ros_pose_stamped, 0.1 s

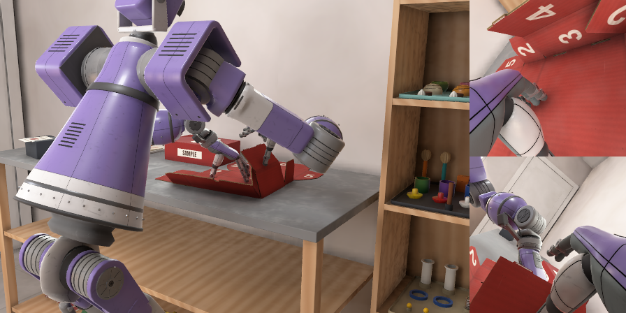R 511 -43 138, 6 66 -75, 7 74 66, 96, tips 16 -14 122, 24 106 124, 6 106 125, -10 40 66. L 524 65 14, 4 -2 -100, -65 76 -4, 96, tips 14 14 122, 21 -106 124, 5 -107 125, -13 -107 122. Base. Camera -741 -844 433, 80 56 -21, 58 -82 1
right_pose: {position: {x: 0.5110, y: -0.0428, z: 0.1378}, orientation: {x: 0.045, y: 0.934, z: 0.355, w: 0.014}}
right_gripper: {position: 0.0960}
right_thumb: {thumb_x: 0.0158, thumb_y: -0.0141, thumb_z: 0.1224}
right_index: {index_x: 0.0237, index_y: 0.1056, index_z: 0.1243}
right_middle: {middle_x: 0.0062, middle_y: 0.1063, middle_z: 0.1251}
right_ring: {ring_x: -0.0100, ring_y: 0.0405, ring_z: 0.0661}
left_pose: {position: {x: 0.5235, y: 0.0653, z: 0.0143}, orientation: {x: -0.346, y: 0.938, z: -0.016, w: 0.015}}
left_gripper: {position: 0.0960}
left_thumb: {thumb_x: 0.0136, thumb_y: 0.0138, thumb_z: 0.1223}
left_index: {index_x: 0.0211, index_y: -0.1057, index_z: 0.1242}
left_middle: {middle_x: 0.0045, middle_y: -0.1069, middle_z: 0.1254}
left_ring: {ring_x: -0.0125, ring_y: -0.1068, ring_z: 0.1216}
base: {forward: 0.0000, left: 0.0000, turn_left: 0.000}

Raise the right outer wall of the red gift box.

right_pose: {position: {x: 0.5168, y: -0.0735, z: 0.1394}, orientation: {x: 0.048, y: 0.933, z: 0.357, w: 0.013}}
right_thumb: {thumb_x: 0.0148, thumb_y: -0.0147, thumb_z: 0.1225}
right_index: {index_x: 0.0240, index_y: 0.1055, index_z: 0.1243}
right_middle: {middle_x: 0.0058, middle_y: 0.1060, middle_z: 0.1249}
right_ring: {ring_x: -0.0100, ring_y: 0.0404, ring_z: 0.0662}
left_pose: {position: {x: 0.5187, y: 0.0611, z: -0.0003}, orientation: {x: -0.348, y: 0.937, z: -0.021, w: 0.008}}
left_gripper: {position: 0.0899}
left_thumb: {thumb_x: 0.0301, thumb_y: -0.0057, thumb_z: 0.1268}
left_middle: {middle_x: 0.0045, middle_y: -0.1059, middle_z: 0.1254}
